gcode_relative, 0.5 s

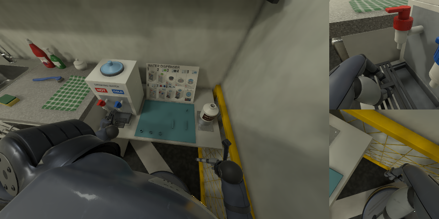R 326 -104 121, 6 58 -81, 36 -77 -53, 96, tips 15 -12 123, 21 106 124, 4 106 125, -13 107 122, -28 104 102. L 287 531 94, 55 21 -81, 28 -96 -6, 2, tips 17 -34 125, 16 -57 126, 6 -44 66, -10 -42 59, -21 -41 53. Base. Head 28 54. Camera 114 35 764, 52 28 -81, 47 -88 0

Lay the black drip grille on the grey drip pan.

T2 G91 G1 X10.9 Y9.6 Z-10.5 A0.1 B-0.2 C0.0 S0.4
T2 M100 (thumb) 0.2 -1.0 -1.2
T2 M100 (index) 1.0 2.2 -0.5
T2 M100 (middle) 0.0 0.0 -1.6
T2 M100 (ring) 0.1 -0.9 -1.1
T2 M100 (little) -0.4 -0.5 -1.5
